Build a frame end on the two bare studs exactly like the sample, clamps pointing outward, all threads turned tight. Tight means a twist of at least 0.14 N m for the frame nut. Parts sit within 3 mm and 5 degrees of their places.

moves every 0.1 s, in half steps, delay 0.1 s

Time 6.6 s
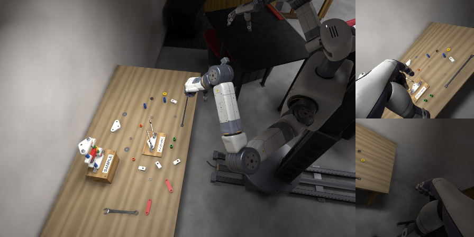C556 R573687518500600500415500553096t515488623i521606624m504606625r487607622l472604602e655671552 L509703415501600503590500457053t515500624i516408625m506457574r490460566l478461560e549698335

L461564555510466498500t500489490i500514483
L461568557512466498500t501488483i501511486
L459568559512464500500t500491486i501510493
L461568559512464500500t501489491i501508498
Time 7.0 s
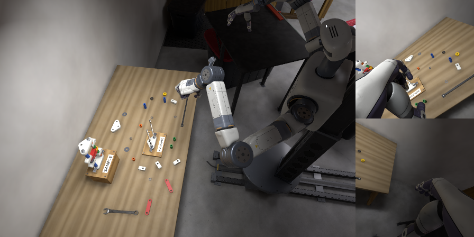C556 R573687518500600500415500553096t515488623i521606624m504606625r487607622l472604602e655671552 L502714425502599510597501477032t516487612i516423608m506457574r490460566l478461560e546700340

L461568559510464502500t500490497e473512550
L461568557510464502500t500498499i500503499e475512550
L459568559510464502500t500493498i501510497m500500498r500499498l501499498
L459568557512464502500t500499500i500501500m500500501r500499500l501500500
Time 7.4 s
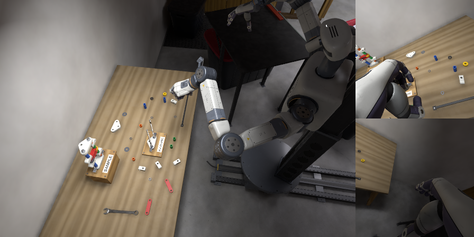C556 R573687518500600500415500553096t515488623i521606624m504606625r487607622l472604602e655670552 L494728437498599517600502502020t516478607i517430607m506457574r490460566l478461560e540703350

L461568559512466504500m500500501r500500501
L461568559510464506500t500501501m500500501
L461568559510464506500
L461568559510464506500
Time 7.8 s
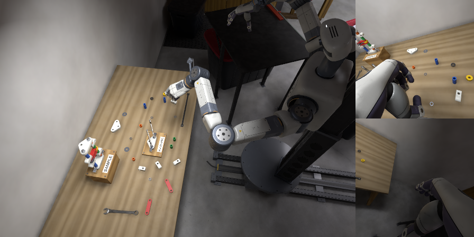C556 R573687518500600500415500553096t515488623i521606624m504606625r487607622l472604602e655670552 L485742449490597523596503526017t516476607i517431607m506457574r490460566l479461560e535708363

L461570559510464506500e489528580
L461572559508466506500e493528586
L459574559508466508500e500534590
L463574555508470508500e504536590
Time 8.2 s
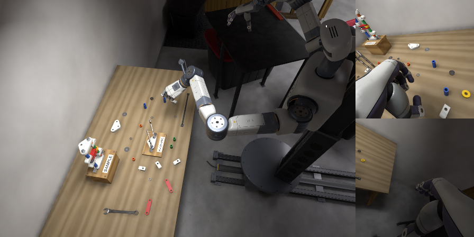C556 R573687518500600500415500553096t515488623i521606624m504606625r487607622l472604602e655671552 L477756461481595526587504549017t516476607i517431607m506457574r490460566l479461560e533714379

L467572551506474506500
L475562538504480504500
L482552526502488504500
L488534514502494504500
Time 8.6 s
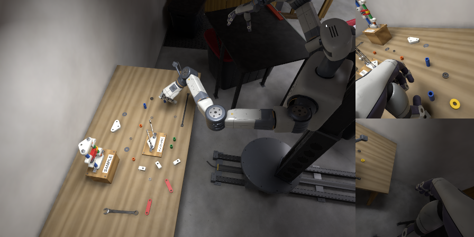C556 R573687518500600500415500553096t515488623i521606624m504606625r487607622l472604602e655670552 L470770471474593525577505563017t516476607i517431607m506457574r490460566l479461560e534721396

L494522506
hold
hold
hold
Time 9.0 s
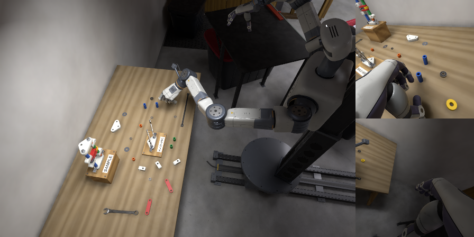C556 R573687518500600500415500553096t515488623i521606624m504606625r487607622l472604602e655670552 L469774472472593525576505564017t516476607i517431607m506457574r490460566l479461560e535724400

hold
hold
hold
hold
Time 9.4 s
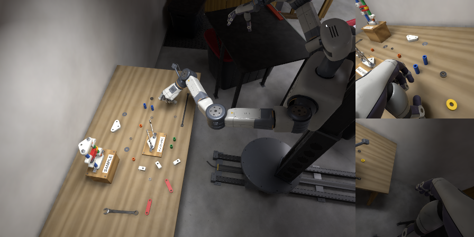C556 R573687518500600500415500553096t515488623i521606624m504606625r487607622l472604602e655670552 L469774472472593525576505564017t516476607i517431607m506457574r490460566l479461560e535724400

L498500500
L492498492500504500500
L482492484500508500500
L467486469500516500500
L457482461500522500500
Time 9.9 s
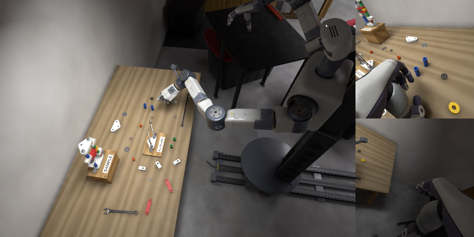C556 R573687518500600500415500553096t515488623i521606624m504606625r487607622l472604602e655670552 L466772469473593527580506560017t516476607i517431607m506457574r490460566l479461560e535723396

L447480449500526500500e491484440
L443478447500530498500e493480440
L439482447500530500500e497486444
L443496455502526500500e499498462
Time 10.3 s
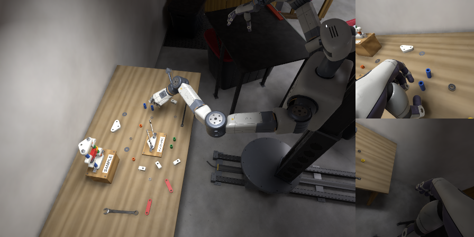C556 R573687518500600500415500553096t515488623i521606624m504606625r487607622l472604602e655671552 L455768459480593531590505543017t516476607i517431607m506457574r490460566l479461560e533720385

L460516477502518500500e500506488
L476530492500510500500
L490530504
L496518504
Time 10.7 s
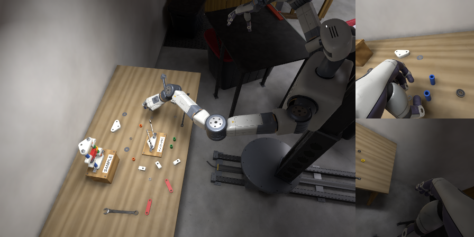C556 R573687518500600500415500553096t515488623i521606624m504606625r487607622l472604602e655671552 L449773456483593533594505535017t516476607i517431607m506457574r490460566l479461560e533722384

L498508502
hold
hold
hold
L498510508500502500500
